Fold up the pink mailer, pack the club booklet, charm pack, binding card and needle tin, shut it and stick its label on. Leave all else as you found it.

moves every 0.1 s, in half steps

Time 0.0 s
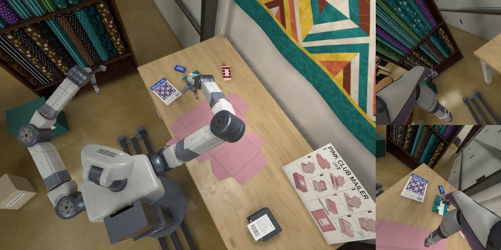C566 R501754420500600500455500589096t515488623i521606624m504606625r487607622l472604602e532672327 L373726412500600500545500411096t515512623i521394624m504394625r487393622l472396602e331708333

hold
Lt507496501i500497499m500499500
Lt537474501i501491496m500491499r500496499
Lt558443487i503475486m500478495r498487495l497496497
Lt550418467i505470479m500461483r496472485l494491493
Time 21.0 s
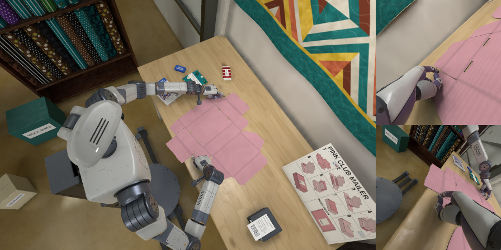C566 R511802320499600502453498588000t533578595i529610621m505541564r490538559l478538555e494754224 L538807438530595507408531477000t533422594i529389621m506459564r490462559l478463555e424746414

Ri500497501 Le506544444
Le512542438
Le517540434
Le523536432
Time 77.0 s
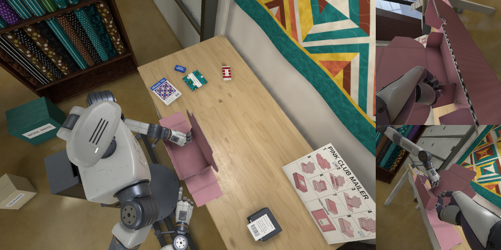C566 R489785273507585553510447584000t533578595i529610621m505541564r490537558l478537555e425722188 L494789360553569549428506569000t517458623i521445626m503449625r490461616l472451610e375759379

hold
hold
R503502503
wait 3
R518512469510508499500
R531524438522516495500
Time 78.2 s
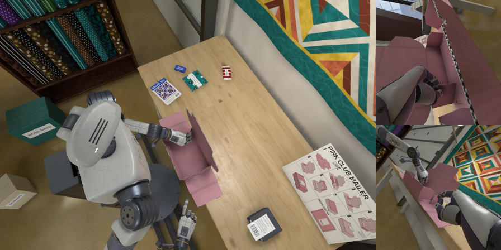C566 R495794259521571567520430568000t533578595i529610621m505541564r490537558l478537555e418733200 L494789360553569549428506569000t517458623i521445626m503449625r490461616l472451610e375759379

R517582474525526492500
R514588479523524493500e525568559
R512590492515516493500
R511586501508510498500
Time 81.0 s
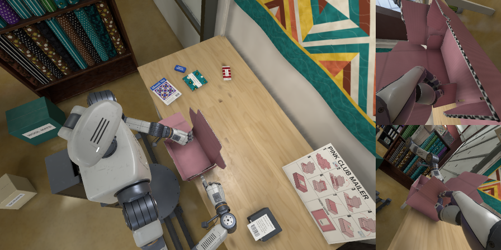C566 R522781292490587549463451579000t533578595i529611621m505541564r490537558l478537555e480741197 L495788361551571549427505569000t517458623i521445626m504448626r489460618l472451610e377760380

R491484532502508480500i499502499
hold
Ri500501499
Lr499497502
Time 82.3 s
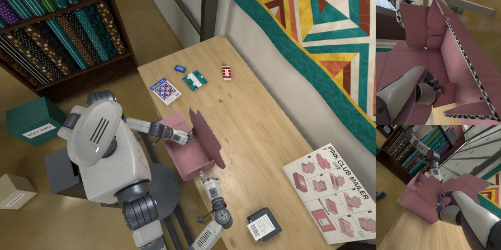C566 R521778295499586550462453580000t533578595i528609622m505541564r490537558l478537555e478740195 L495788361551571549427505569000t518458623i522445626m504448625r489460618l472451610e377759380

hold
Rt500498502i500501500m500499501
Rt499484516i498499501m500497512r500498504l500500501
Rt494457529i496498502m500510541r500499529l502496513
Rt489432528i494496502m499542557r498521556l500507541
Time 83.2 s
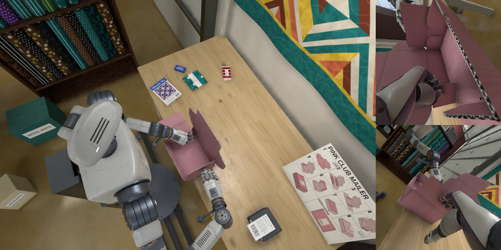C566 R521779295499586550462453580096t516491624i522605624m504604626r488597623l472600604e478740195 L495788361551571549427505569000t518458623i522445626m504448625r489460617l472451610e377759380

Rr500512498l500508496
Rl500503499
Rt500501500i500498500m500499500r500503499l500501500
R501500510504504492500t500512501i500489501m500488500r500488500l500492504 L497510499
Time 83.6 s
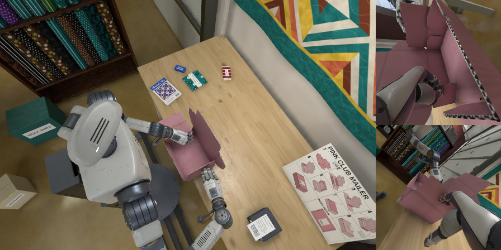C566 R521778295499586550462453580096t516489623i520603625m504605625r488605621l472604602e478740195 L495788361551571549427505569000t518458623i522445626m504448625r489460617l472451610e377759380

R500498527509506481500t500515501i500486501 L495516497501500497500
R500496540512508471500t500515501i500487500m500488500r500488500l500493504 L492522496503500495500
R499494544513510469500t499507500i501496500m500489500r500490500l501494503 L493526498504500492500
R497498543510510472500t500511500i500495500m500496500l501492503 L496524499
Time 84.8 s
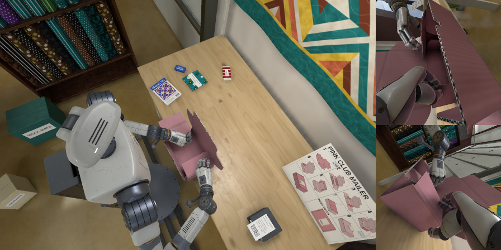C566 R518783313531577556456459580066t515508625i517592624m504586625r488586622l473588609e468750204 L494789360555566551427507568000t517457623i520445626m506448625r489461616l472451610e373759377

R495554510479492513500i506505500
R498550507474490517500i506498501
R501548502468488518500i504495501
R499544498469490514500i503493502m502497502
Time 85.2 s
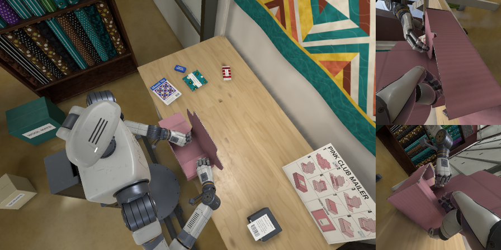C566 R517788314521584549455463582071t515508624i521597624m502591624r488586622l473588609e474751207 L494789360555566551427507568000t517457623i520445626m506447625r489461616l472451610e373759376

R498542492469494501500i503490502m503493502
R491550490470498492500i503487502m503491502
R489556491469500489500i503484502m504489502
R486562490467500489500i504481502m504487502
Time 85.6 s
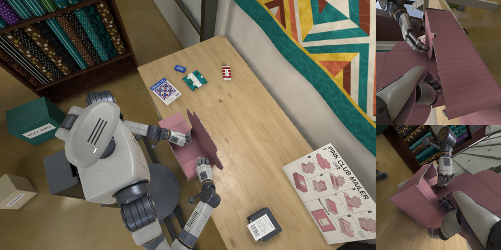C566 R517788314523588542454471584073t515508624i518598624m500593624r488586622l473588609e477750207 L494789360555566551427507568000t517457623i520445626m506447625r489460617l472451610e373759377

R488570489463498488500i504478502m506485502
R488576487464498486500i505476501m507484501
R487582485467498483500i507474501m508483501
R508504504499500503500t500496500i506476502m509486501r500504500l500501500 L508504504500500500500
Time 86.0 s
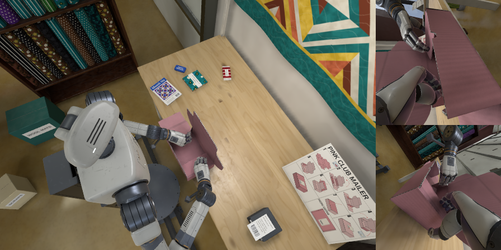C566 R516788314531586540454477586072t515508624i515597623m499592625r487586622l473588609e476750205 L494789360555566551427508568000t517457623i520445626m506447625r489460617l472451610e373759377

Ri508475502
Ri507476501m507486500r500504500 Lt504468482m499512493r499494504
Ri503489500m500503500l500501500
Ri503493500m497509499
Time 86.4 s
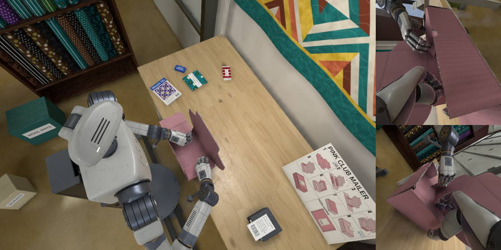C566 R517787315526587541455474585060t515504625i524578626m507581626r488590622l473590609e477750205 L495789361555566551427508568000t517457623i520445626m505446626r489459618l472451610e373759376

Ri502496500m496510499l500502500 Lt504469482i499522489r499497502
Ri502500500m497506499
Ri501502500m499503500
Ri500504500 Li497521491m500512494r499498501
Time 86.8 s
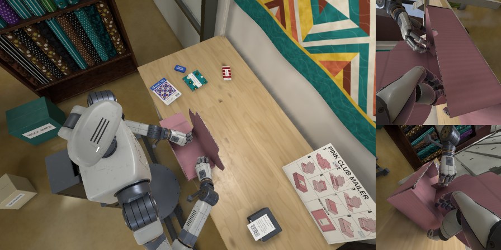C566 R517787315527588540455475586065t515504625i525579626m504589625r488590622l473590609e477750206 L495789361555566551427508568000t518457623i523445626m505447626r489458618l472451610e373759376

Ri499505500
Ri499506500
Ri499506500 Lt503470483i499522489r500499501
Ri499505500
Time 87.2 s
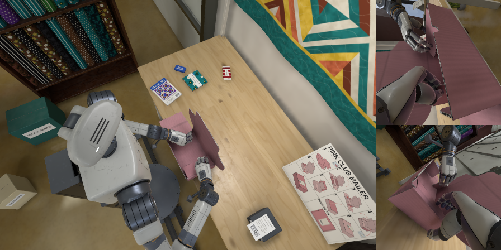C566 R517788314527588539454476586069t515504624i524587626m504590625r488590622l473590609e478749206 L495789361555566551427508568000t517457623i520445626m504446626r488458618l472451610e373759376

Ri498504499
Ri498503499 L500508500499500503500
Ri498502499 Li500522490r500500501
Ri498501500
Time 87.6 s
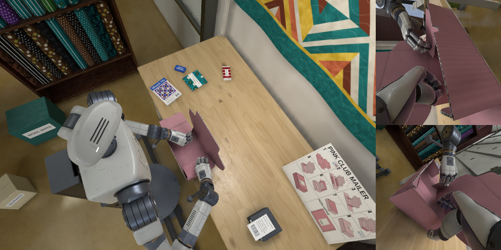C566 R517788314527588539454476586071t515504624i522591625m504590625r488590622l473590609e478749206 L495789361555566551427508568000t517457623i520445626m504446626r489459618l472451610e373759376

hold
L498508501
R502506499i500498500 L498510501
R505516496500498506500 L496516499500500500500
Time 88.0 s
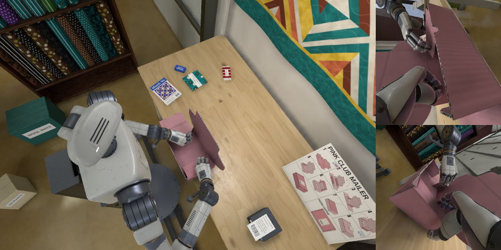C566 R517788314527588539454476586071t515504624i520592625m504590625r488590622l473590609e478749206 L495789361555566551427508568000t517457623i520445626m504446626r489460619l472451610e373759376

R508526491499496511500 L492522496502500499500r500499500
R509530489498496513500i500497501 L491526497502500499500
R508526491493496513500i501496501 L492528496502500499500
R502520493486498509500
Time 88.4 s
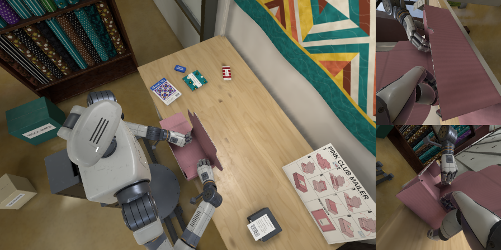C566 R518792313519590539454473585072t515504624i520592625m504590625r488590622l473590609e480749206 L494790360557563552428509568000t516457623i520445626m504446626r489460617l472451610e371758374

R498516494478498505500i501496501 Lt504469482i500523489r498493504
R494512495473498502500i501496501 L495522497
R494512495471498501500i501495501
R494510495473498500500i501495500
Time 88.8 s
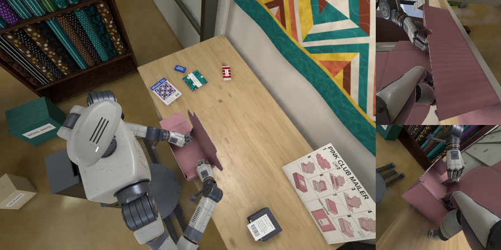C566 R517795311516596522453488588071t515504624i520590626m504590625r488590622l473590609e484749209 L494790360558563553427510568000t514456623i519445626m504446626r489460618l472451610e370758373

R497510497477498501500
R497506499485498500500i501496500
hold
R501502497i501497500
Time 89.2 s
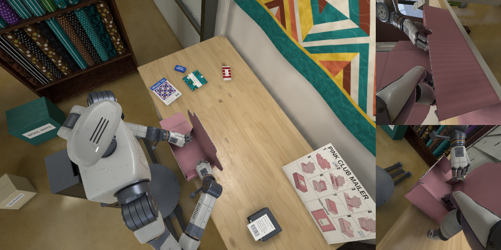C566 R516796310516598514453495588070t515504624i521589626m504590625r488590622l473590609e487750211 L494790360558563553427510568000t514456623i519445626m504446626r489460618l472451610e370758373

hold
Ri501497500
R502506499499500503500
R502510499499500504500e496506508
R502514499497498505500i501497500
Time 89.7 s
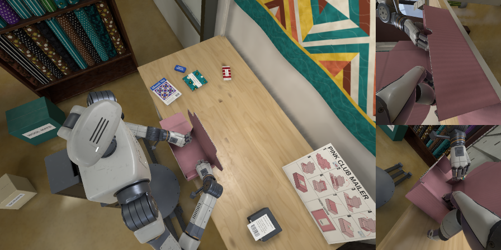C566 R516797310515598514453495588070t515504624i521589625m504590625r488590622l473590609e487750211 L494790360558563553427510568000t514456623i519445626m504446626r489460618l472451610e370758373

R502514499497498505500
R503510501i501498500
R502506499
hold
Ri500498501
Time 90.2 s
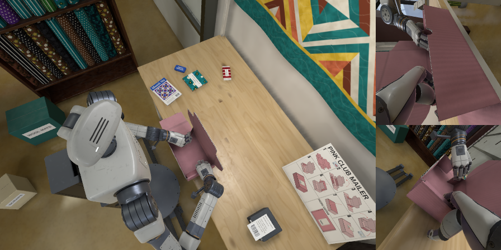C566 R516798310513598513452495588070t515504624i522589625m504590625r488590622l473590609e487751212 L494790360558563553427510568000t514456623i519445626m504446626r489460618l472451610e370758373

hold
Rt502512500i499500500m500488500r500488500l496503499
Rt503527500m499490502r498487501l495495502
Rt502522501i499492500m498493503r497491502l495495502
Rt502520500i500487500m497493502r496493502
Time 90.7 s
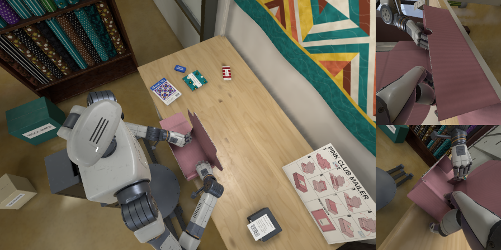C566 R516799310512598513452495588050t517521625i521589625m503583627r486581623l469587610e487751213 L494790360558563553427510568000t514456623i519445626m504446626r489460618l472451610e370758373

Rt501515499i502493502m497492502r496492502l499498501
Rt501510499i503493502m498492502r496492502
Ri504493502m500492502r499491501l500498500
Ri501493501m503490500l501498500
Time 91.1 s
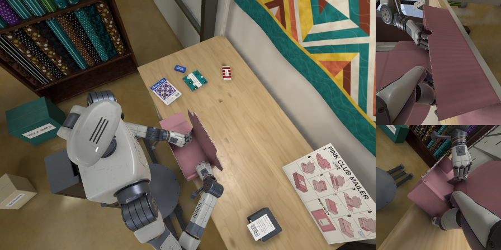C566 R515799310513598513452495588024t519537625i524577628m500576630r481574626l467583611e487751212 L494790360558563553427510568000t514456623i519445626m504446626r489460618l472451610e370758373

Rt500503500i499493501l502497500
Rt499507498i496493500l502495500
Rt499510497i496492500m500496500l502494500
Rt498510496i496488499l502494500
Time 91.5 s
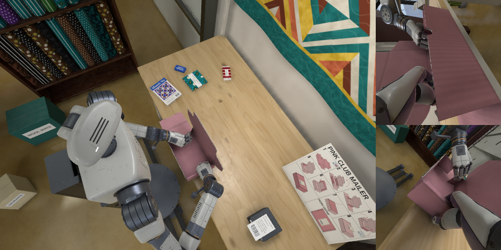C566 R516799310513598513452495588017t518539624i522572629m503571630r482570626l468579611e487751212 L494790360558563553427510568000t514456623i519445626m504446626r489460618l472451610e370758373

Rt497509496i498485497r501496500l503494500
Rt497508496m501496500r500495500l503495499
Rt498504498i501482496m502484494r504489498l503505498
R504500501t500514494i500476493m502482492r505484495l502495498
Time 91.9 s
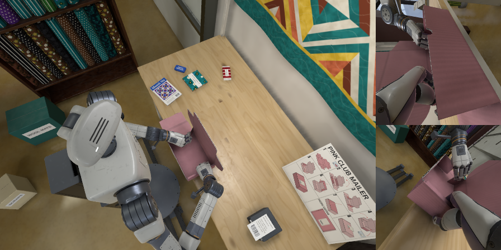C566 R516799310513598513452495588014t517539624i520568628m503569631r482567626l470572610e487751213 L494790360558563552427510568000t514456623i519445626m504446626r489460618l472451610e370758373

Rt503528486i499471490m501481491r505484495l502484499
Rt504536480i499475490r503487495l502476500
Ri500478491m501491496r502491496
Rr502491496l502491499
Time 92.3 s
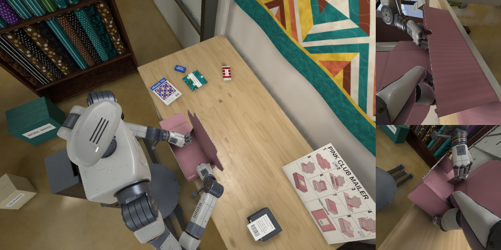C566 R516799310512598513452495587003t516539624i517557626m503558626r486557623l471557610e487751213 L494790360558563552427510568000t514456622i519445626m504446626r489460618l472451610e370758373

Rt505534481m501492497
Rl501493497
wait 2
Rt501522490i497487495m500496498r500496498l501496499
Rt500504499i499498500m500499500r500499500l500499500
Rt500498500i500502500m500502500r500502500l500502500
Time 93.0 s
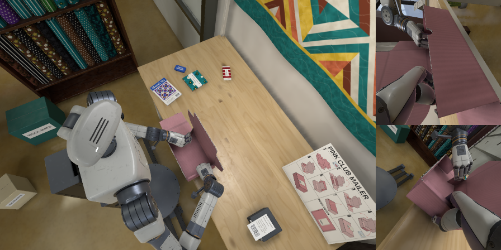C566 R516799310513598513451495587004t519538624i523557627m504557626r487557623l473556610e487751213 L493790360558563552428510568000t514456622i519445626m504446626r489460618l472451610e370758373

Rt500497500i501504500m500504500r500504500l499505500
Rt499493500i501509499m500508499r500507500l500509499
Rt498479500i501519498m500515499r500519499l500523498
Rt497482500i498519498m500517499r501515498l500516499
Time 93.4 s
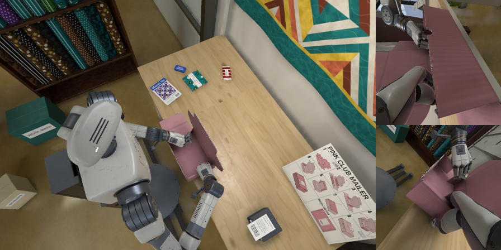C566 R516799310513598513452495588022t518529624i524567626m504566626r487566623l473568610e487751213 L494790360558563552428510568000t514456622i519445626m504446626r489460618l472451610e370758373

Ri497511499m500511499r501509498l500511499
Rr500504499l499503500
Ri499499500
R501500502503500495500
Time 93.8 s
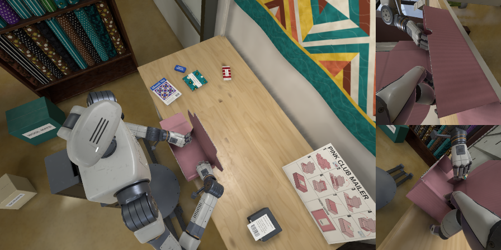C566 R516799310513598513452495588046t516517624i522578625m504577625r487577621l473579609e487751212 L494790360558563552428510568000t514456622i519445626m504446626r489460618l472451610e370758373

R496500501509502482500
R493500498516502470500
R491500497518502465500
R491500499520502462500i499499500
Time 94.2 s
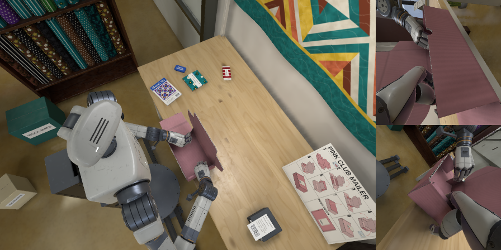C566 R515798310529594521452495588046t516516624i522578625m504577625r487577621l472580609e481750207 L493790360558563552428510568000t514456622i519445626m504446626r489460618l472451610e370758373

R492500500520504464500
R492500500520504464500
R493500498520502462500
R494504500515502468500
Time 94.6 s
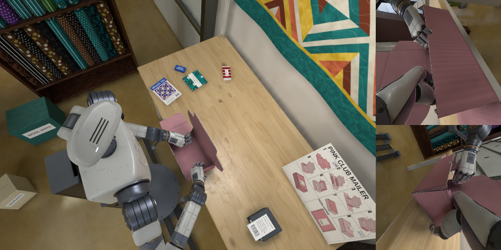C566 R514797310551580532453495588045t516516624i521577625m504577625r487577621l472580609e470748202 L493790360558563552428510568000t514456622i519445626m504446626r489460618l472451610e370758373

R497510499509502481500
R500518500e485502500
R501526497e494502502
R501532497e498502501
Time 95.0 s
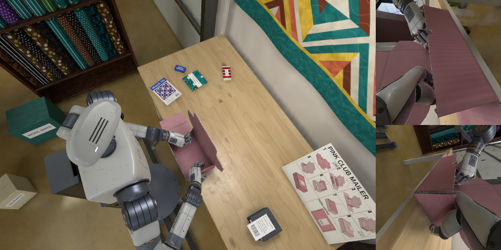C566 R514797311557575534454494589045t516516624i521577625m504577625r487577621l472580609e467748201 L493790360558563552428510568000t514456622i519445626m504445626r489460618l472451610e370758373

R501538496e500502500
R503540495501498496500e498502501
Re496500499
R505538494
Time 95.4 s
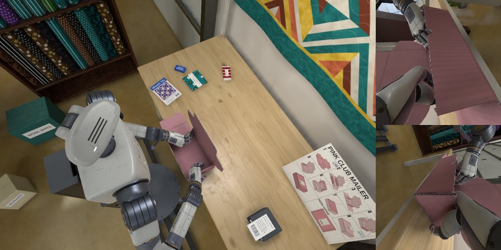C566 R514798311554577533454494589045t516516624i521577625m504577625r487577621l472580609e467748202 L493790360558563552428510568000t514456622i519445626m504445626r489459618l472451610e370758373

hold
hold
Rt501510501i501492501m500491501r500491501l500488500
Rt500516501i502493501m499493502r498493502
